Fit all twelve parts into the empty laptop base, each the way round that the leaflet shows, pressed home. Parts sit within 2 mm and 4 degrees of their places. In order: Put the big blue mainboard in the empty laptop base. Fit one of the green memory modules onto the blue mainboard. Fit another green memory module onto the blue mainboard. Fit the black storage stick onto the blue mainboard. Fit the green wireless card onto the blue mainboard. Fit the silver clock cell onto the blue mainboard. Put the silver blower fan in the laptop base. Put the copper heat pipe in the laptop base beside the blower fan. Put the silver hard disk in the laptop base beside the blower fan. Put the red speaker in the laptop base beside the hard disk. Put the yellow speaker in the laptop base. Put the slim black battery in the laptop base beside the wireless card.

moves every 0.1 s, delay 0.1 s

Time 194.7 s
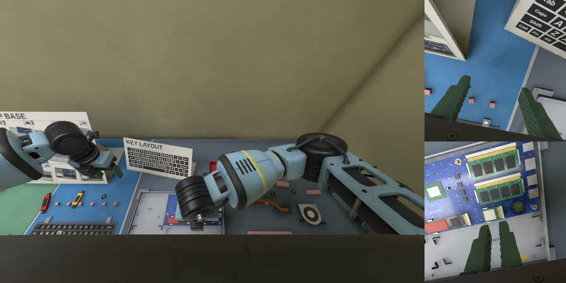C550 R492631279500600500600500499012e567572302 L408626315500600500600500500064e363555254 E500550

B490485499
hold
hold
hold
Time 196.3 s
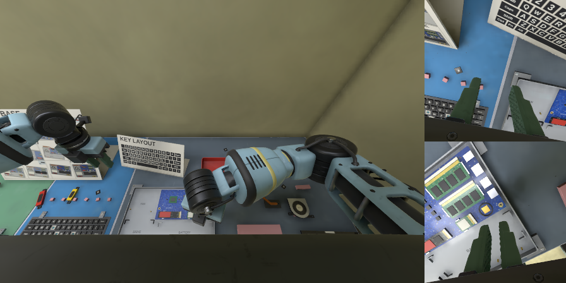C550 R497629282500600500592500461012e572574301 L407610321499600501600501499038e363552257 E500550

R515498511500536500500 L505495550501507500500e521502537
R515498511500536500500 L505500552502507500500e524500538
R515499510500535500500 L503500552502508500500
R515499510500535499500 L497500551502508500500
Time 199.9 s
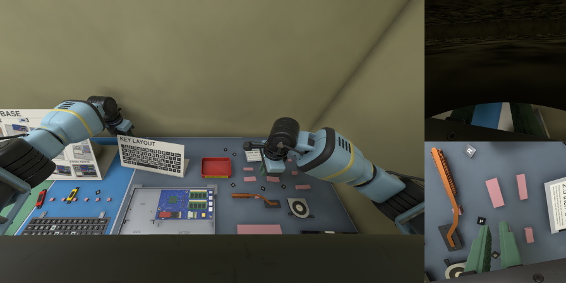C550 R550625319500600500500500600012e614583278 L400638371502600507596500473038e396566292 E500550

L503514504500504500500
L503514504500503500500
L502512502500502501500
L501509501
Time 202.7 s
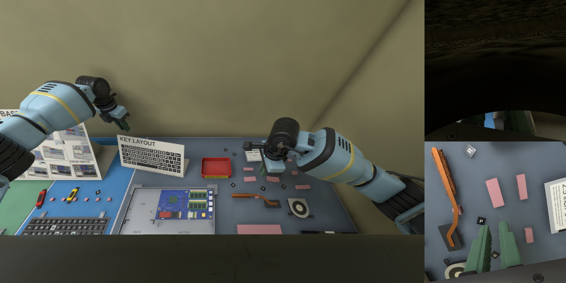C550 R550625319500600500499500600012e614583278 L403616371502600507595501468019e391557290 E500550

L520481466499497500500e473491478
L526493460499496500500
L532499460500496499500
L537501463500496499500
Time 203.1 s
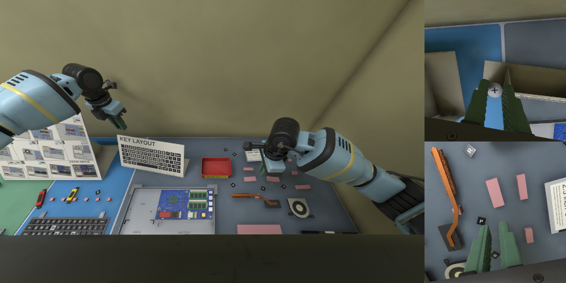C550 R550625319500600500499500600012e614583278 L411605358501600507596501472019e380553283 E500550

L541501465499496499500
L542502466499496500500
L542502466499496500500
L542501466499496499500
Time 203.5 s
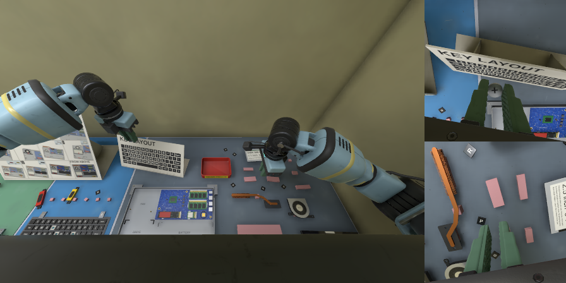C550 R550625319500600500499500600012e614583278 L428605342501600507597501478019e377555279 E500550

L542501467499496499500e507502507
L542501467500496500500
L542501467500496500500
L541502466499496500500
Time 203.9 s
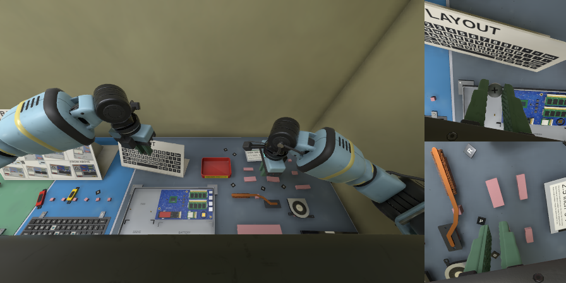C550 R550625319500600500499500600012e614583278 L446605327500600507599501484019e380556282 E500550

L541501467499497500500
L541500467500497500500
L541500467500496500500
L541501467500496500500e532506520
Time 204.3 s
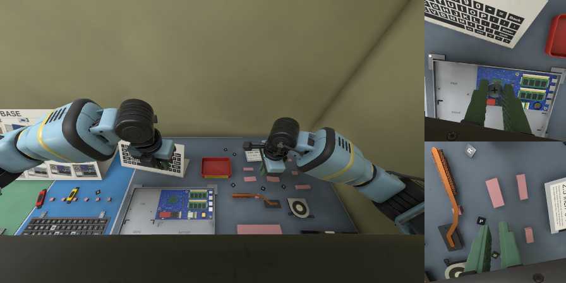C550 R550625319500600500499500600012e614583278 L464606312500600507599501489019e390560289 E500550

L541501467500496499500e536504520
L541500467500496499500e539497521
L540501467500496500500e543495520
L535507472500496500500e541503514
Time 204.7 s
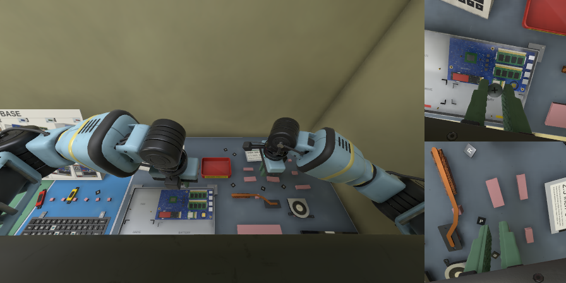C550 R550625319500600500499500600012e614583278 L485606295500600507600500496019e411560300 E500550

L528515477e533505509
L517523485500498500500e520502506
L509528493e510506501
L504531497e502514497
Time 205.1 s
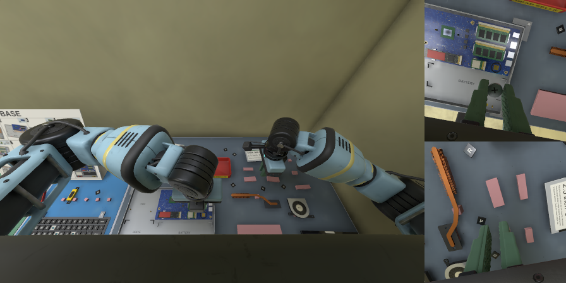C550 R550625319500600500499500600012e614583278 L495612286499600507600501500019e420562303 E500550

L501532499e498517494
L499533500e497517494
L499533501
L499533500
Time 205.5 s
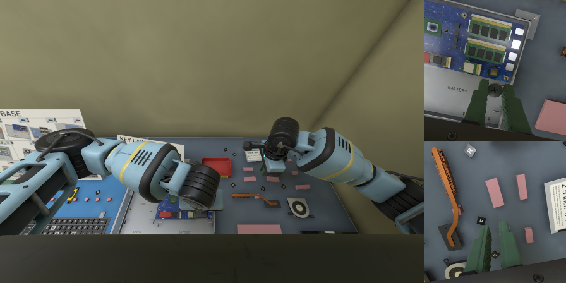C550 R550625319500600500499500600012e614583278 L496626285499600507600500500019e421569301 E500550

L500531500
L500526500e498518491
L499519500
L499511500
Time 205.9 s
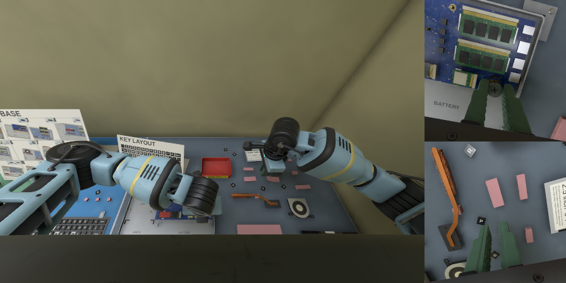C550 R550625319500600500499500600012e614583278 L496639285500600507600500501019e420577298 E500550

hold
hold
hold
L500500500499500499500
L500501500
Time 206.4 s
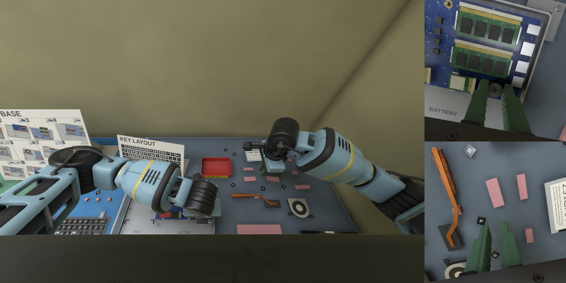C550 R550625319500600500499500600012e614583278 L496642285500600507600500501019e420578297 E500550

L500502500499500499500
L500503499
L500504499500500499500
L500505499
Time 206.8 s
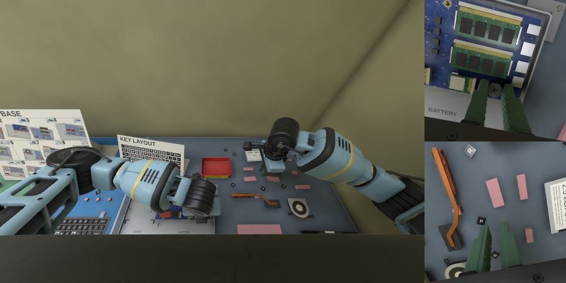C550 R550625319500600500499500600012e614583278 L496643286502600506600498501019e419579296 E500550

hold
hold
L500503499
L500503499498500501500
L500504499
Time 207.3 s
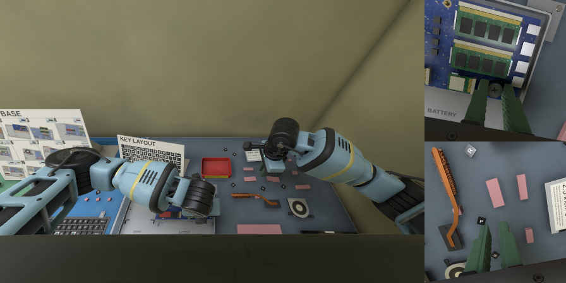C550 R550625319500600500499500600012e614584278 L496643286503600507600497501019e418579296 E500550

L500505499
hold
hold
L500504499
L500503499
L500504499
L500505499
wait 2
L499504498
L499503498
L499504498499501501500
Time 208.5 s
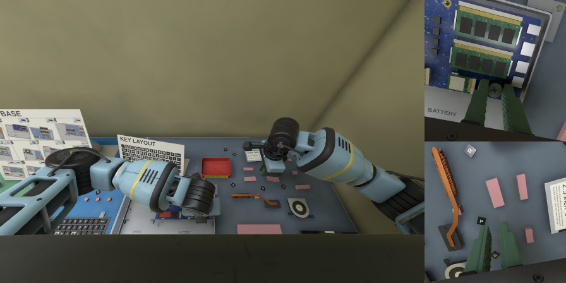C550 R550625319500600500499500600012e614583278 L496643285502600506600498501019e418579296 E500550

L499505498
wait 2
L499502498
L499499498499501501500
L500499499499502501500
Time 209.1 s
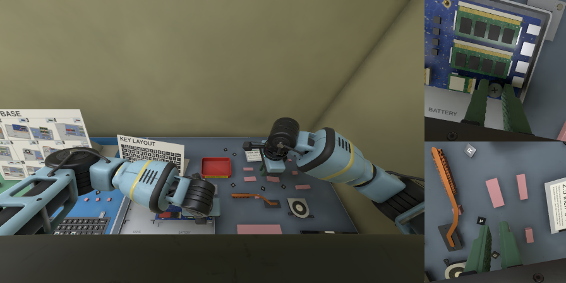C550 R550625319500600500499500600012e614583278 L496642285502600506600498500019e418579296 E500550

L500499500500503500500
L500500500500503500500
L500500500499503500500
L500500500500503500500
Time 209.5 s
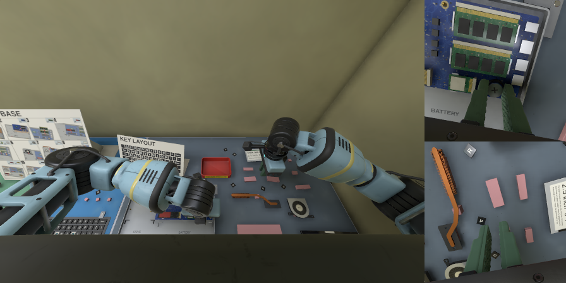C550 R550625319500600500499500600012e614583278 L496642285502600505600498496019e418578296 E500550

L500500500500503500500
L500500500500503500500
L500500500500503500500
L500501500500503500500
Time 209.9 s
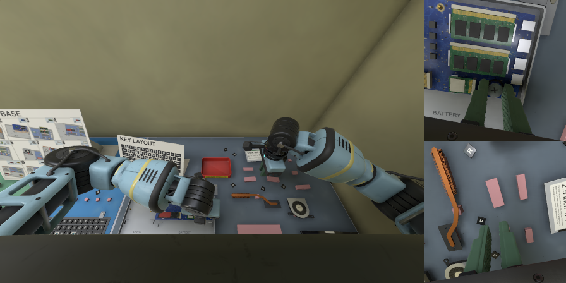C550 R550625319500600500499500600012e614583278 L496642285502600505600498490019e418578297 E500550

L500501500500503500500
L500500500500503500500
L500500500500503500500
L500500499500503500500
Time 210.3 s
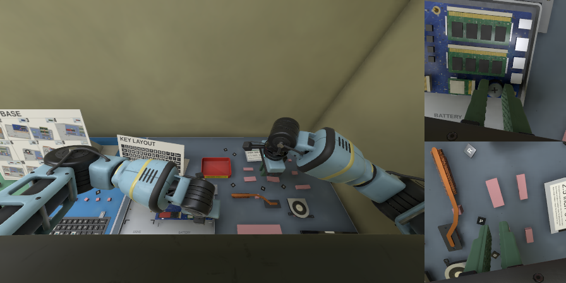C550 R550625319500600500499500600012e614583278 L496642285503600505599498486019e418578297 E500550

L500500500500503500500
L500501500
L500503500500501500500
L500502500500501500500
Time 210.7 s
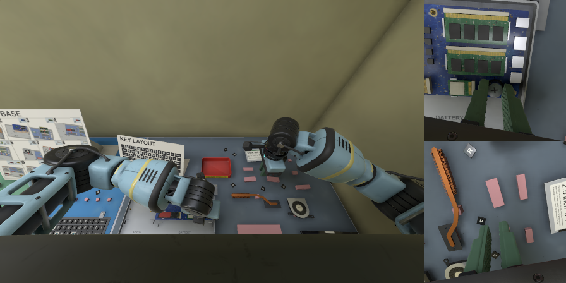C550 R550625319500600500499500600012e614583278 L496643285503600505599498483019e418577297 E500550

hold
L500500500
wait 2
L500501500
L500502500
L500502500
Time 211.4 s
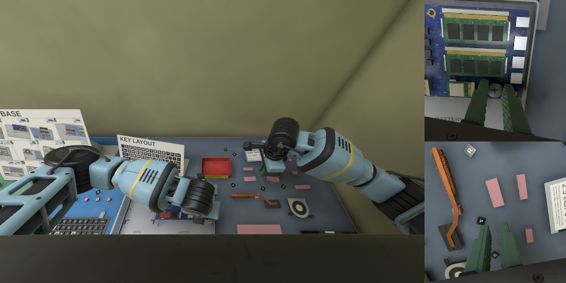C550 R550625319500600500499500600012e614583278 L496643285503600505598498482019e418578297 E500550

L500503500
hold
hold
L500503500500500500505
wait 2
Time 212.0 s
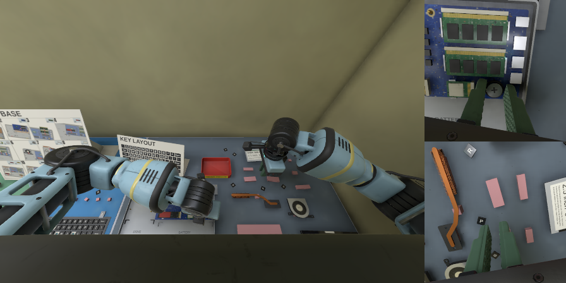C550 R550625319500600500499500600012e614583278 L496643285503600505598498482024e418578297 E500550

hold
L500501500
L500497500
L500496500
L499497500
Le501496502
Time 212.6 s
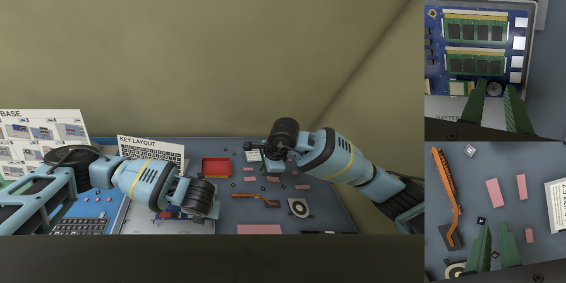C550 R550625319500600500499500600012e614583278 L496642285503600505598498482024e418577297 E500550

L500500500
hold
L501500500500500500488
hold
